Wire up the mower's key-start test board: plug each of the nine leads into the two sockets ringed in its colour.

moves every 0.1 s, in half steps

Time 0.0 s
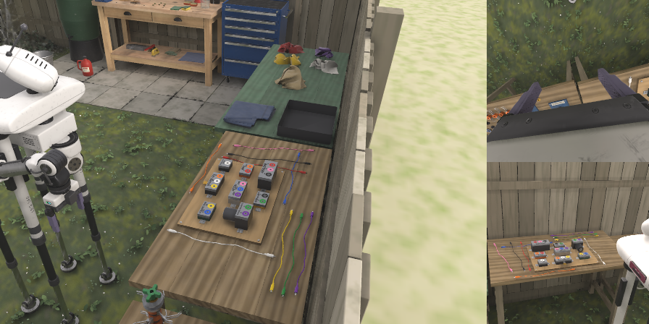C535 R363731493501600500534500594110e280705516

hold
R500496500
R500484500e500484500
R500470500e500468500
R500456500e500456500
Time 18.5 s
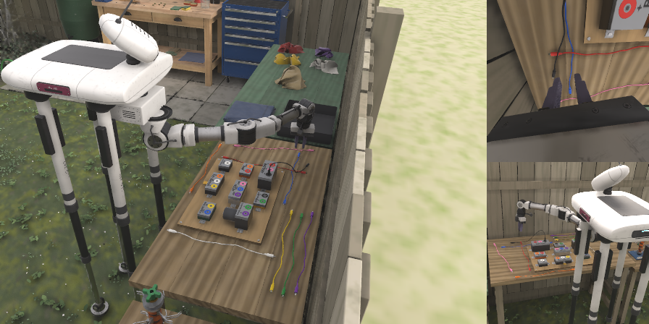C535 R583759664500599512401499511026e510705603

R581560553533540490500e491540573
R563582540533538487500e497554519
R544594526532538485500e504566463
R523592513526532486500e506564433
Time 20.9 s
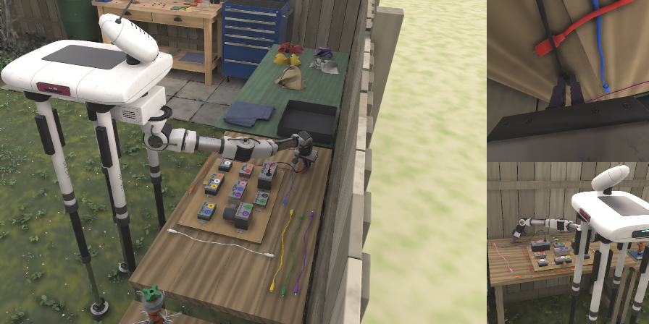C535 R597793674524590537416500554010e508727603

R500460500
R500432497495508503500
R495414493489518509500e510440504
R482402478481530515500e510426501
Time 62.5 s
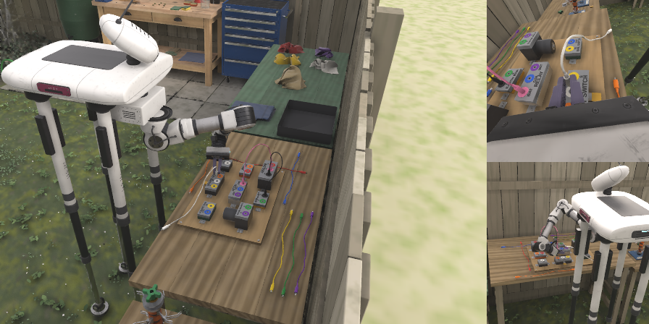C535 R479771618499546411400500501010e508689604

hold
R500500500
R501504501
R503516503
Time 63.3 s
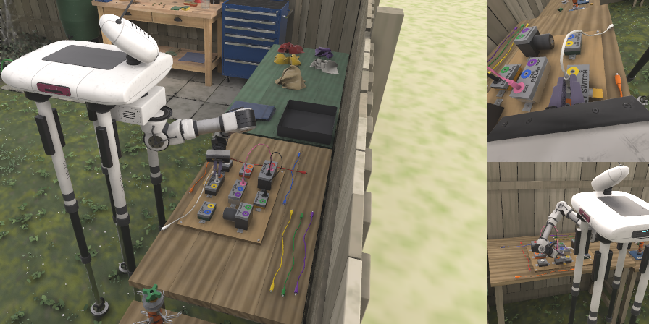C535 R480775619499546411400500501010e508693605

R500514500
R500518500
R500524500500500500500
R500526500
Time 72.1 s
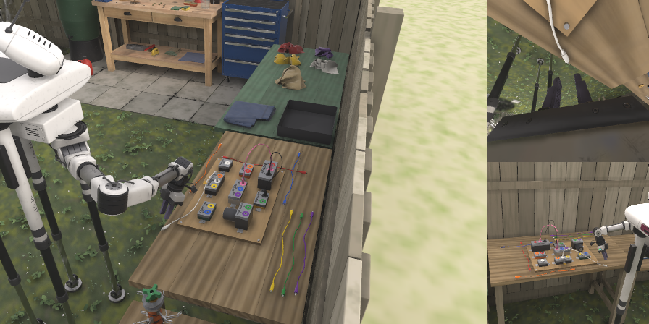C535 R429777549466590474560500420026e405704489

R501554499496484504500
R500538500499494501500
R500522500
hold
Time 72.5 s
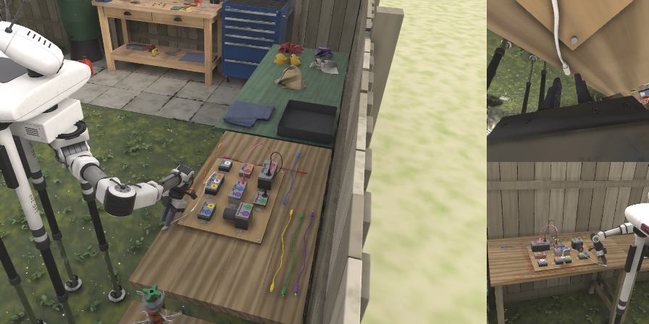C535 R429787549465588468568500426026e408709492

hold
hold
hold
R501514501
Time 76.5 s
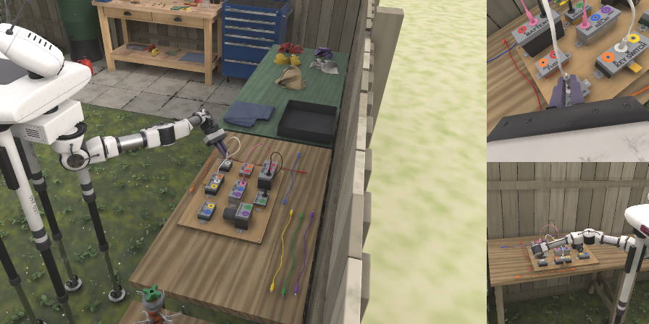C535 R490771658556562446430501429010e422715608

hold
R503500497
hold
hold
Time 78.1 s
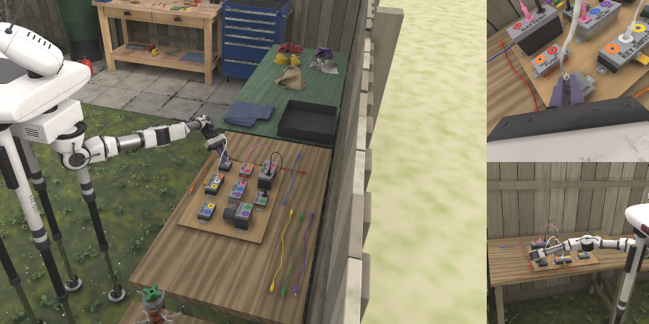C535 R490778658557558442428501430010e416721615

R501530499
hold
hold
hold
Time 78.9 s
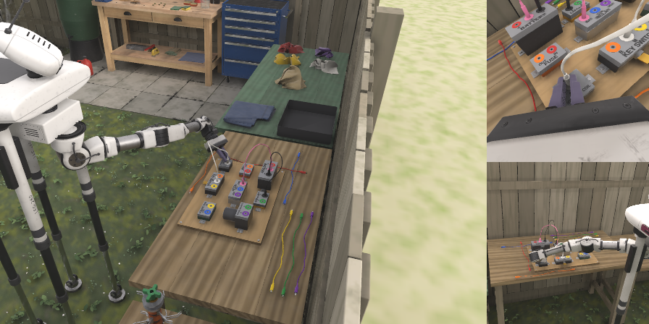C535 R490779658557557441428501430010e415722616

R500500500
R500496500
hold
hold
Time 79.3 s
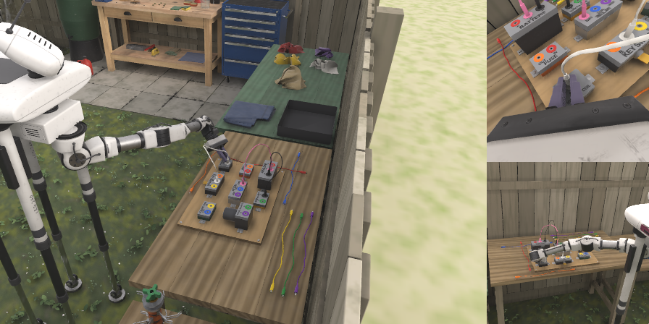C535 R490779658556559442428500430010e417721614

hold
hold
hold
hold
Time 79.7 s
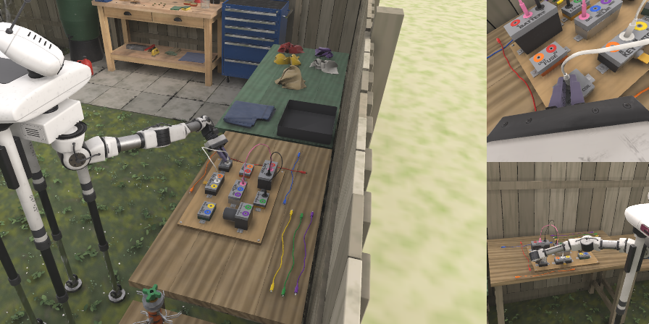C535 R490779658556559442428500430010e417721614

hold
R500496500499500499516
hold
hold
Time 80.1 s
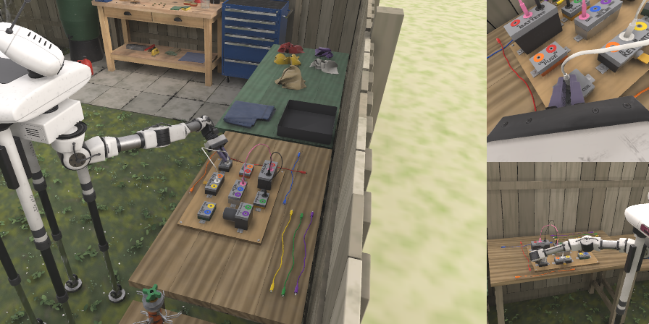C535 R490779658556559442428500430010e416721614

hold
R497502500500500500500
hold
R497500503
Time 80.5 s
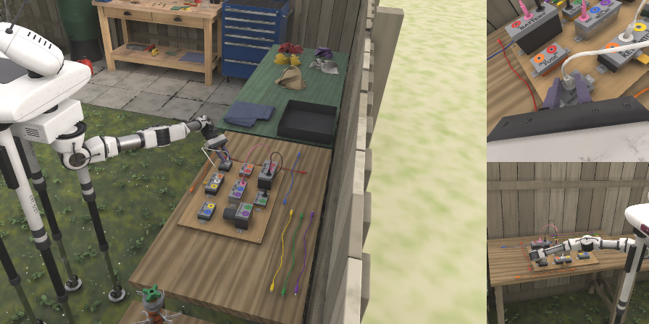C535 R490779658556559442428500430026e417721614

R489488512
R480472522
R473446527
R475424526501502501500
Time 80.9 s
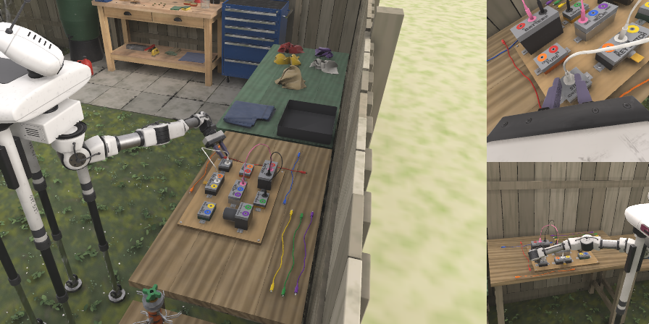C535 R487773662557559442428500430026e416718616

R481398515504512504500
R487388499507524507500
R490396469512536508500
R490418445513542509500e513450482
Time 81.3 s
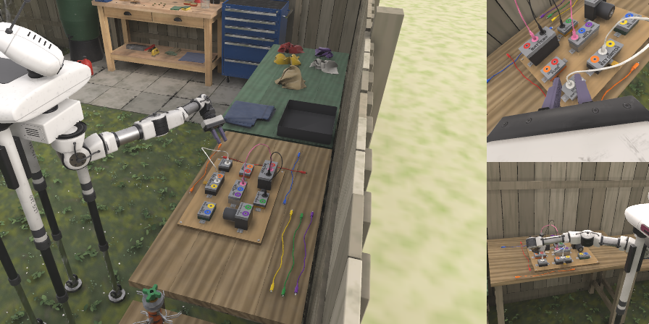C535 R483752662545564438419500441026e415708618

R492450437515542508500e525458463
R491476441513536506500e529462459
R488490447512532505500e529464456
R488492441512534505500e530462449
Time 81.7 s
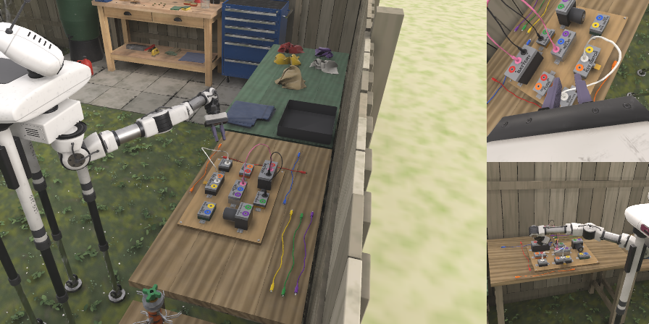C535 R482745650525572435407501464026e421700609

R487496421519546506500e540456423
R486498402523556504500e546450391
R484500389527562503500e548448371
R481500389527564500500e537454356
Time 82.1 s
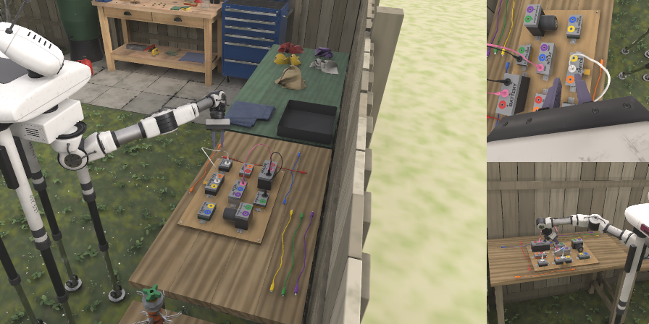C535 R479744635505580440400501494026e430690590

R481500389527566497500e528464348
R481500392527564494500e517472343
R481502392526564491500e504474343
R484500392523564489500
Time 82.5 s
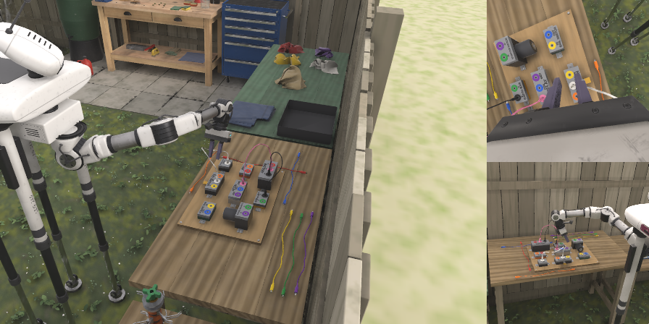C535 R476745610483591462410501543026e434683558

R484500392522564485500
R484500392520564483500
R484498392519562482500
R484498392517562481500
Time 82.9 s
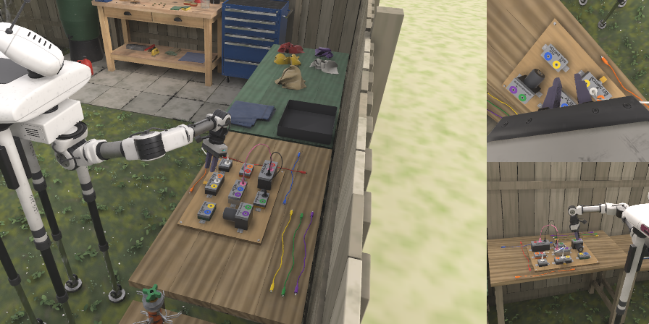C535 R473744590480596482433501574026e426679527

R484500392514562478500e426496367
R484500392510562477500e422516374
R485500390507558477500e419522387
R485500393505550480500e417510407
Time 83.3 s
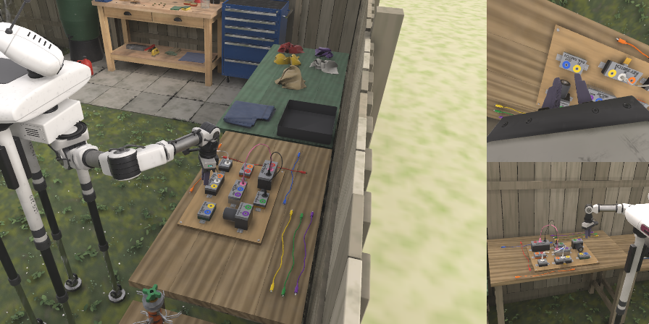C535 R470744565494600498475500597026e411681501

R486498407503540484500e425498431
R490498427502528489500e441494452
R495500458500514494500
hold
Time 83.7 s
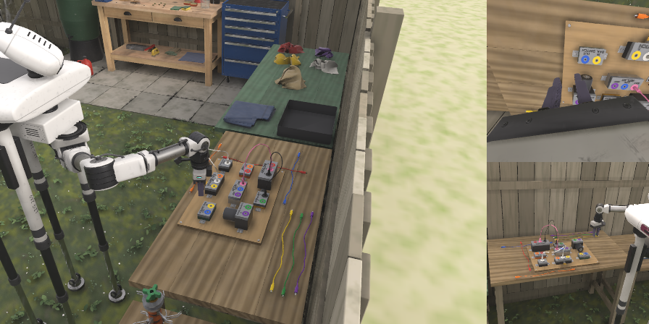C535 R468744549502600500497500600026e399680490

hold
R500500503500500500500
R500500500
B501501500
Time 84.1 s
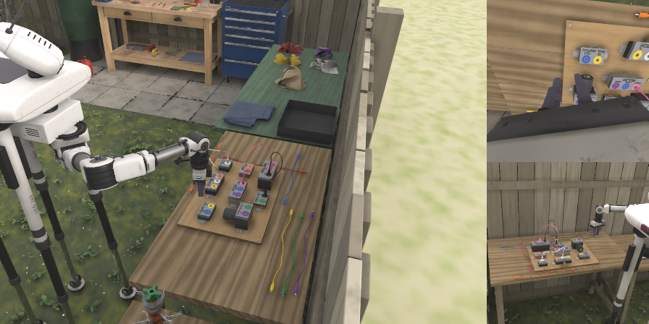C535 R468744550502600500497500600026e399680490

B506503500
B516506500
B528510500
B538513500
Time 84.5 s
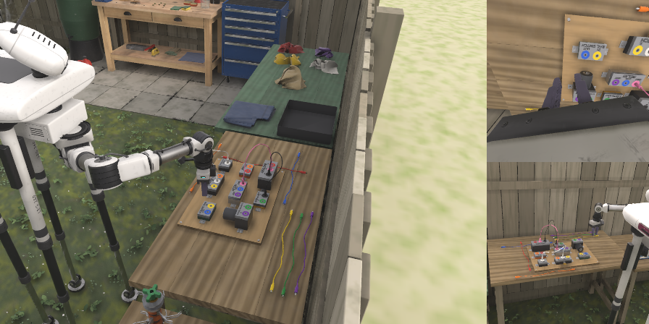C535 R474744550503600500497500600026e405680490

B547517499
B555520499
B561522499
B565523500
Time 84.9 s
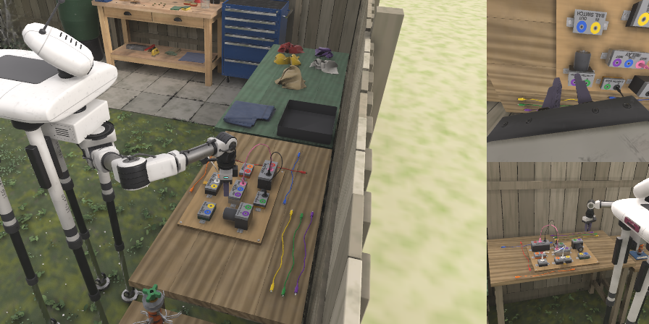C535 R497744551502600500497500600026e427680491

B566524499
B566525499
B564524499
B560522500
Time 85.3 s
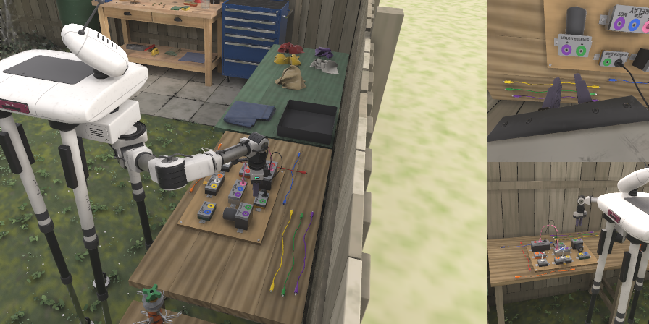C535 R526744553502600500497500600026e455680493

B554519500
B547517500
B538514499
B528510499
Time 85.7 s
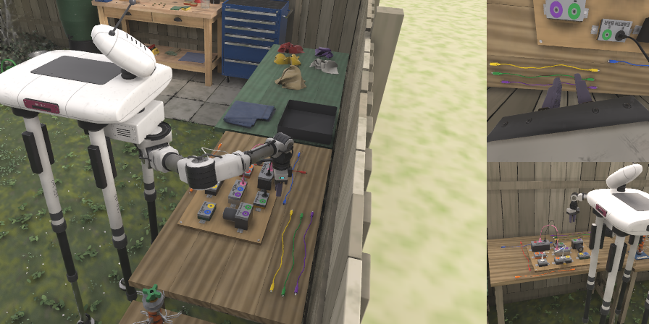C535 R547744554502600500497500600026e477680494

B517506500
hold
hold
hold
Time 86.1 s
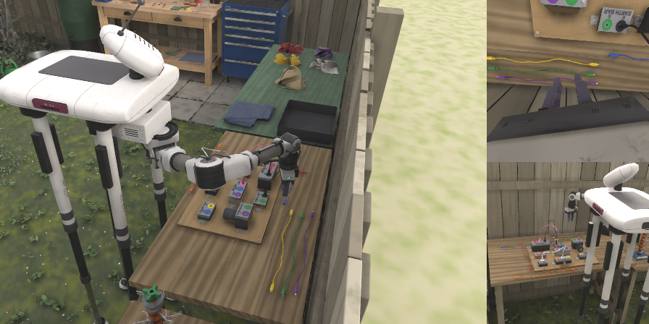C535 R551744554502600500497500600026e481680494

hold
hold
hold
hold
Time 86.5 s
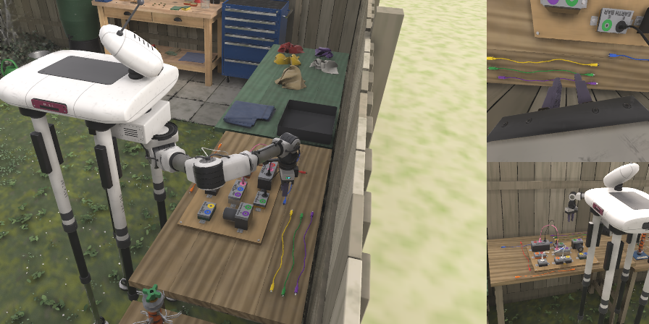C535 R551744554502600500497500600026e481680494

R496494483
R494490465500502500500
R489490437501510496500
R485494417500520492500e436494464
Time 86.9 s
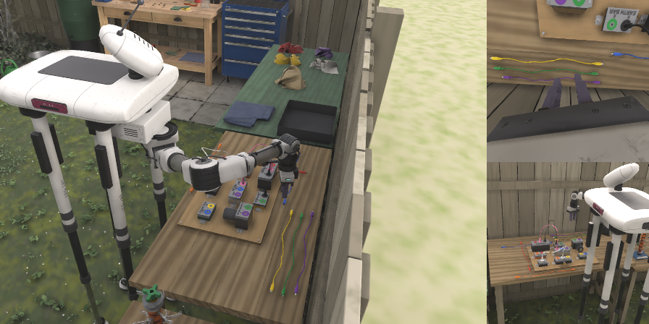C535 R550743547503600500500500600026e476680491

R481496398499534486500e416488459
R479496388498546482500e410494460
R481498381493554478500e408518456
R479500379492560476500e414520464
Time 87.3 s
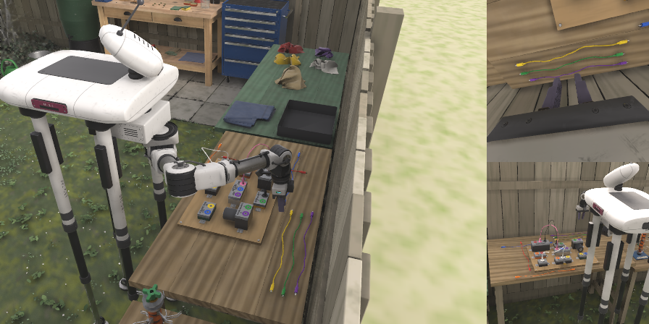C535 R547742525515599496529500596026e459680482

R479502379489562477500e419504476
R479500379486562477500e430488488
R479508382483562480500e446486495
R481520384482562481500e462490498
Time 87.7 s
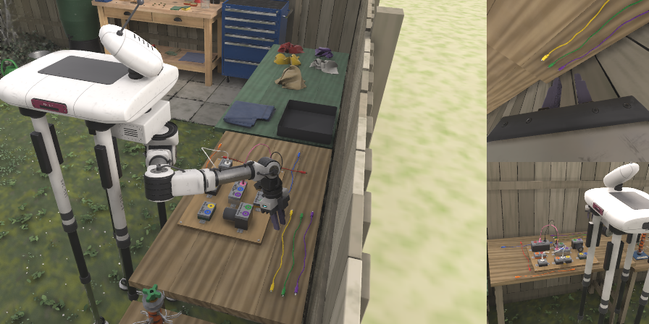C535 R543742503525595481563499578026e444680479

R481544392479562484500e484502497
R483566405478562486500e508514497
R486590429477562490500e538528496
R490606451475562491500e565546499
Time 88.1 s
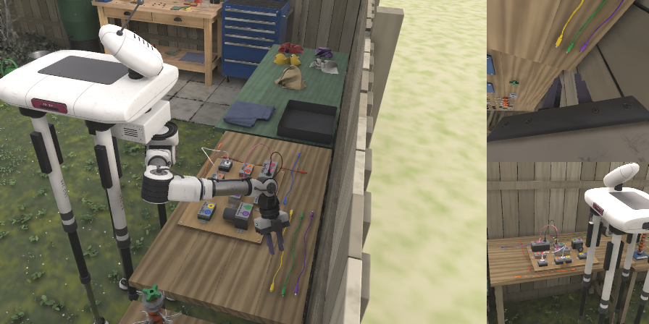C535 R540755480519587455592499538026e445682478

R496616475474562493500e590562505
R498618490474562496500e606578514
R500604500476558500500e606580522
R499584504479552503500e595570529
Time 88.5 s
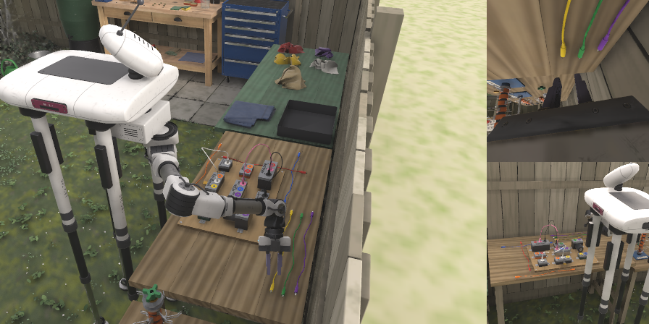C535 R539778476498577437600499496026e463697480

R497560503482540502500e575544530
R499540501487530502500e557526527
R499520501493516502500e528514514
hold
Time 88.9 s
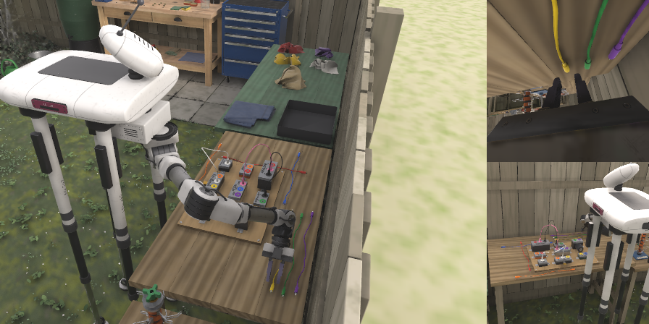C535 R539787477482571432597499474026e475703485

R500502500
hold
R500504500
R501516499
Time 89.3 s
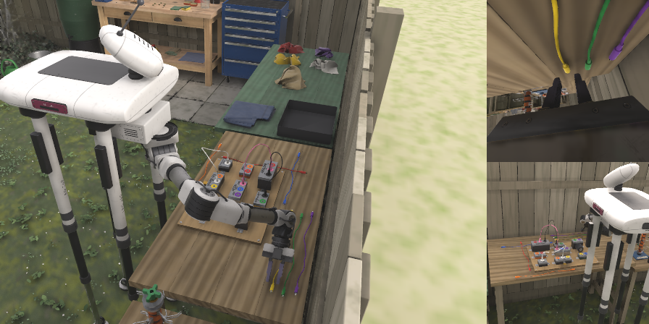C535 R539787477482571432597499474026e475704485

R503530497501502499500
R503530497
R501520499500500500474
R500510500
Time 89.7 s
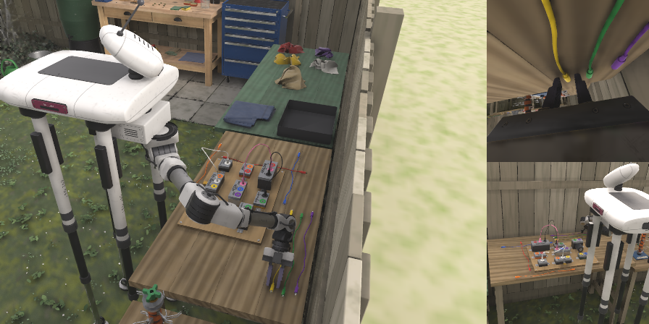C535 R539792476482571432596499473026e476708486

hold
hold
hold
hold
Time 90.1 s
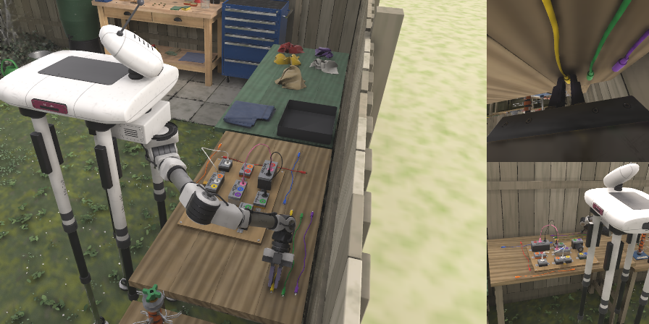C535 R539793476482571432596499473010e476708486

hold
hold
R500496500
R500480500
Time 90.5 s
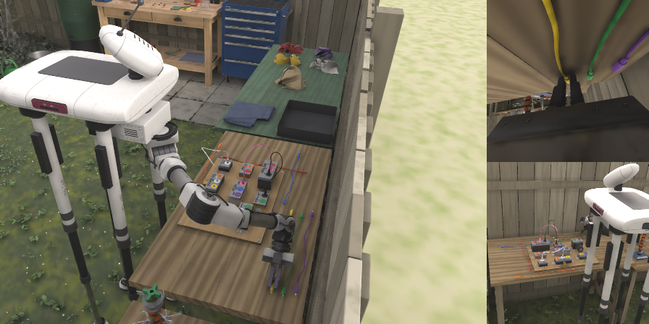C535 R539793476482571432596499473010e476708486

R500460500e494470497
R499434501510494498500e475452489
R498416509517486496500e449438479
R491406525528476496500e425430473
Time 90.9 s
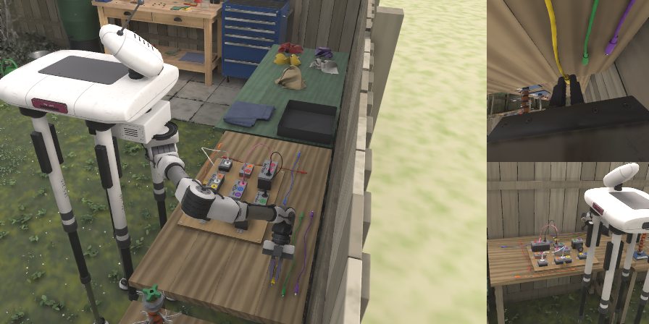C535 R539781477486575435598499478010e471699483

R486404546535470494500e415434475
R474420571539468495500e415450478
R468440590540468498500e427470483
R463466604541468502500e437492484
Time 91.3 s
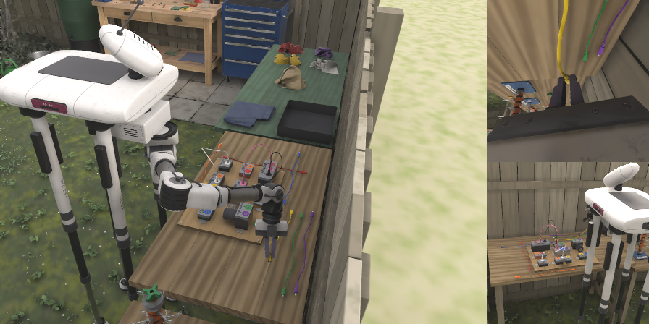C535 R534764490501589455600499500010e454689479

R462484611543466503500e450508487
R460496614541466505500
R460498614542466508500
R460502614542468510500
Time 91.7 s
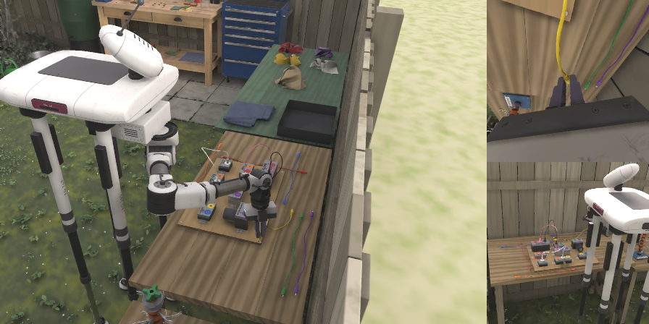C535 R526762512505598482597499523010e446692476

R458502616540468512500e495538493
R454504614538466515500e503534494
R447502611538466518500
R442502607538466521500
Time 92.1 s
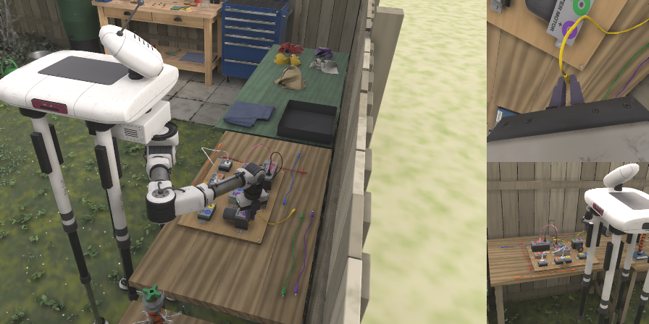C535 R518762532498600505591499542010e446699475

R435500603537466522500
R429500598535466523500
R422500591534468525500e519546503
R416502586533468526500e522542506
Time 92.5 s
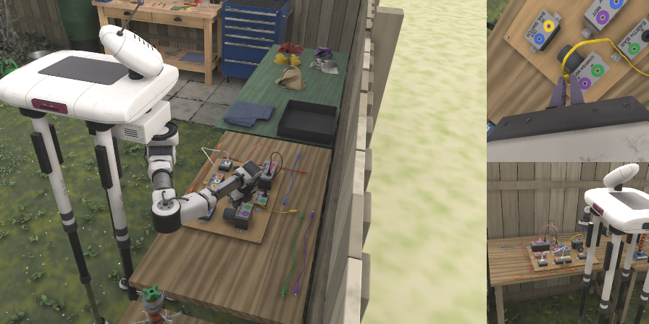C535 R502762554476593529576500565010e449709475

R411502582529468528500
R408510576527466530500
R412516572526468531500
R429532555521474527500
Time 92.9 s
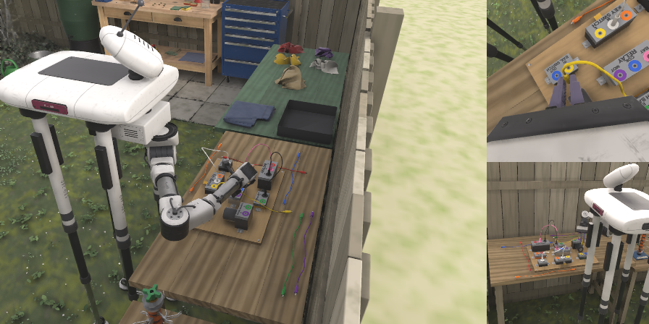C535 R483764569451579537559500580010e455719477

R453542538514480520500
R477544520508488512500
R491536508
R500520500
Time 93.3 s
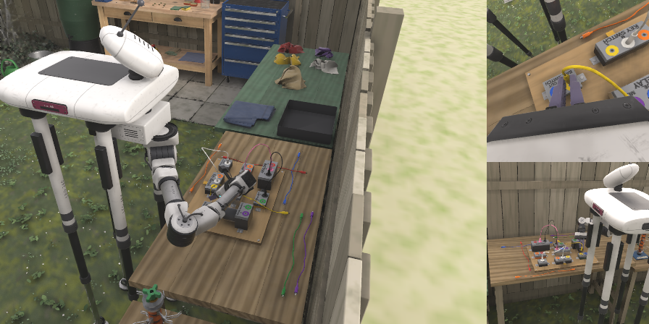C535 R476773575439570536551500586010e459728480

hold
R500500500
R500500500
R500502500
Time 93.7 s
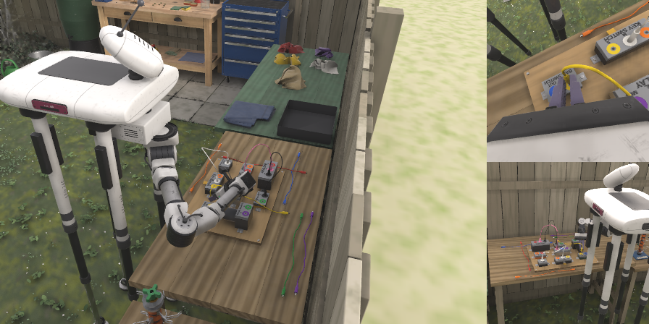C535 R476773575439571536551500586010e459728480

R500512500
R499522501
R500524500
R500518500
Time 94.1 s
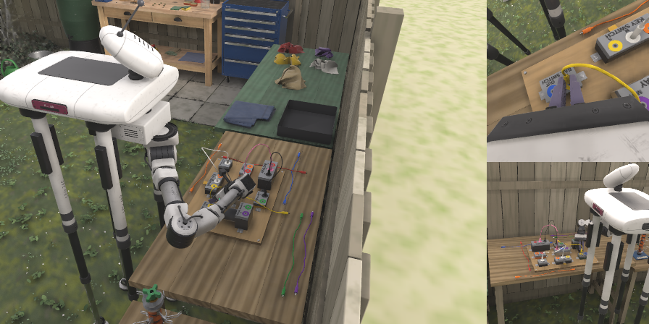C535 R476777575439571536551500586010e459730480

R500514500
R500514500
R500520500
R499524501
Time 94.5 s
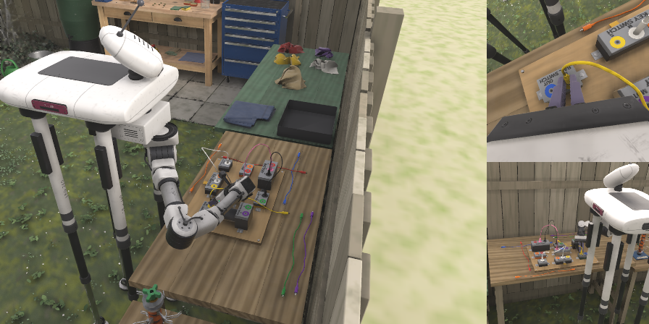C535 R476780575439571537551500586010e458731480

R499526501
R499522501
R499524501
hold
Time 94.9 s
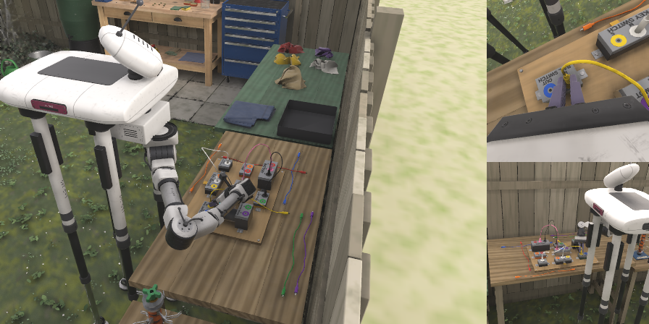C535 R476781575438569537551500586010e458732481

hold
hold
R499510501
R500498500
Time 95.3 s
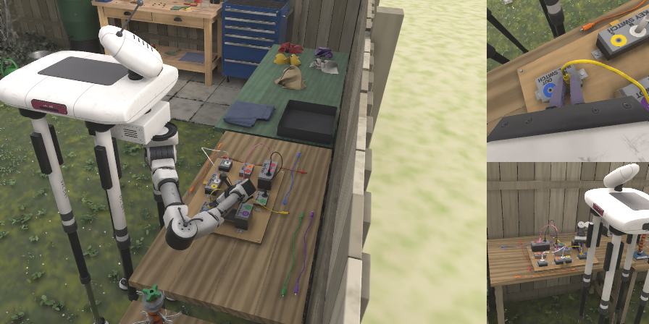C535 R476781575438569537551500586010e458732481

R500496500
hold
hold
R500496500500500500516
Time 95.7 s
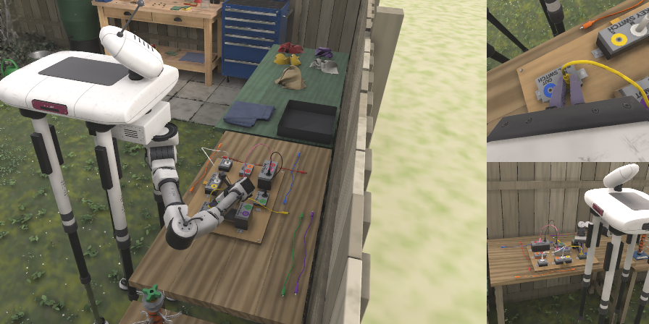C535 R476781575440571536552500586010e458731480

hold
hold
hold
hold
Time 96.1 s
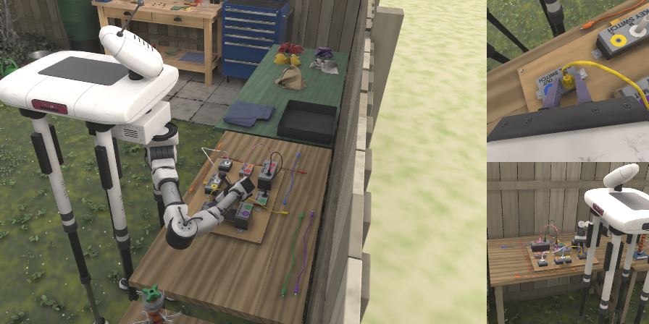C535 R476780575440571536552500586026e458731480

hold
R507494495
R518480489
R533464481
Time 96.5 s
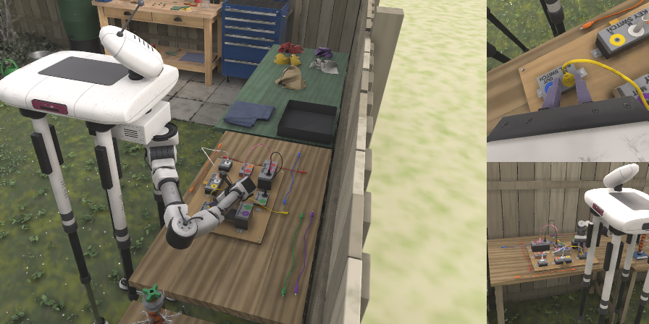C535 R478779574440571536551500586026e459730480

R547448475e515462498
R566444468497496495500
R588450461492490488500
R607468456489482479500
